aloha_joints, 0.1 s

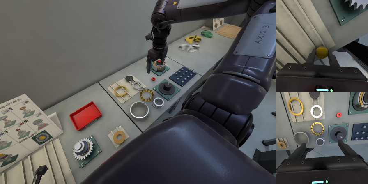R joints -12 125 2 103 -69 30 114, 416 -462 283, 0 0 -100, 0 -100 0, 110. L joints 88 73 -123 132 -63 -23 107, 277 266 51, 0 0 -100, -60 -80 0, 40. Torso joints 830. Base. Camera 110 -49 675, 46 -41 -79, -66 -75 0
[1.541, 1.271, -2.153, 2.304, -1.098, -0.402, 1.864, 0.36, -0.214, 2.184, 0.030, 1.802, -1.199, 0.529, 1.982, 1.00, 0.830, 0.000, 0.000, 0.000]

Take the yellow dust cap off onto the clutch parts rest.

[1.493, 1.261, -2.169, 2.266, -1.028, -0.432, 1.815, 0.52, -0.213, 2.183, 0.029, 1.803, -1.199, 0.528, 1.982, 1.00, 0.830, 0.000, 0.000, 0.000]
